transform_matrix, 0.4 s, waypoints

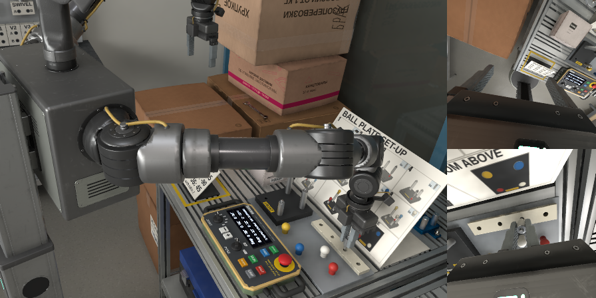R 606 -450 56, 0 0 -100, -20 -98 0, 17. L 552 188 376, 0 0 -100, 0 -100 0, 110. Base. Camera -219 -889 862, 54 65 -53, 79 -61 6
right matrix: 0.979 -0.203 0.002 0.606 -0.203 -0.979 0.001 -0.450 0.002 -0.001 -1.000 0.056; gripper: 0.017
left matrix: 1.000 0.000 -0.001 0.552 0.000 -1.000 0.001 0.188 -0.001 -0.001 -1.000 0.376; gripper: 0.110
base: 0.000 0.000 0.000

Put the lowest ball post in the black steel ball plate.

right matrix: 0.979 -0.203 0.003 0.586 -0.203 -0.979 0.001 -0.304 0.003 -0.002 -1.000 0.117; gripper: 0.000
left matrix: 1.000 -0.001 -0.001 0.551 -0.001 -1.000 0.000 0.189 -0.001 0.000 -1.000 0.376
base: 0.000 0.000 0.001
